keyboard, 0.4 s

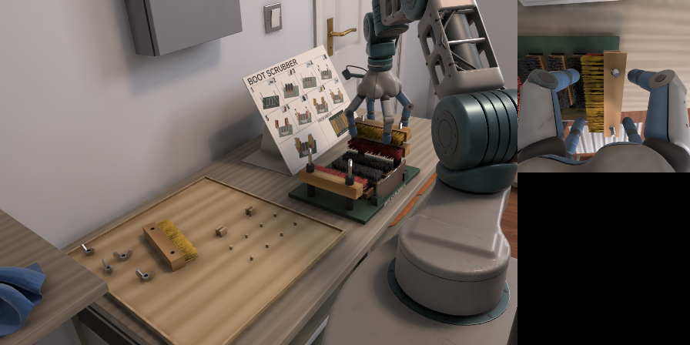R 282 459 1061, 3 100 1, 100 -3 6, 113, tips 0 -66 157, 66 0 157, 0 66 158, -66 0 157. Base. Camera 584, -4 47 88, 100 8 0

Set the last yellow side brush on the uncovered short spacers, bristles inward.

> a2 r35 s2 q1 x1
